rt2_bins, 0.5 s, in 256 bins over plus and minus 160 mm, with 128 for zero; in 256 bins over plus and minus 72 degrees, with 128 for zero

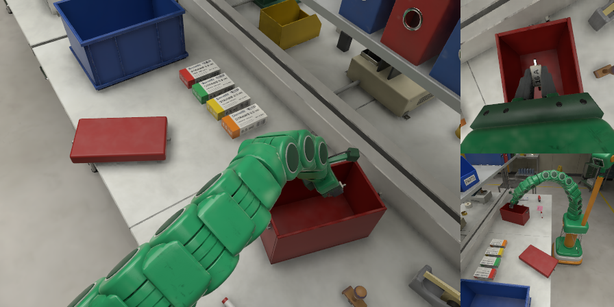R 812 131 180, 54 -17 -83, -29 -96 1, 19. Camera 275 -160 992, 36 51 -78, 84 -55 2

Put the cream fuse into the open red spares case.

0 150 122 54 128 128 128 255
